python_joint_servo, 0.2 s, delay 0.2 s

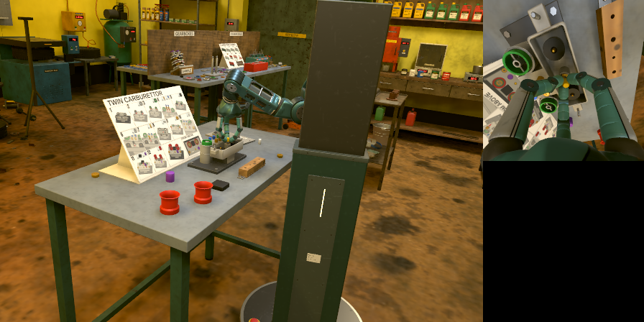R joints -104 15 103 -41 -105 -115, 53 387 108, 0 0 -100, -91 -42 0, 8, tips 0 -9 152, 13 8 152, -11 6 152. Torso joints 816. Base. Camera -1334 48 545, 92 18 -35, 22 -97 7
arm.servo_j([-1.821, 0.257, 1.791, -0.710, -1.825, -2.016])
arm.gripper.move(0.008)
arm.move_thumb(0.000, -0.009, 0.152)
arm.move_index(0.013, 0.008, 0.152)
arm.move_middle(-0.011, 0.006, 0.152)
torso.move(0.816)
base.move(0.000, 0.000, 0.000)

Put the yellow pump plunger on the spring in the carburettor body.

arm.servo_j([-1.726, 0.263, 1.866, -0.681, -1.815, -2.154])
arm.gripper.move(0.020)
arm.move_thumb(0.000, -0.017, 0.151)
arm.move_index(0.019, 0.011, 0.152)
arm.move_middle(-0.017, 0.010, 0.151)
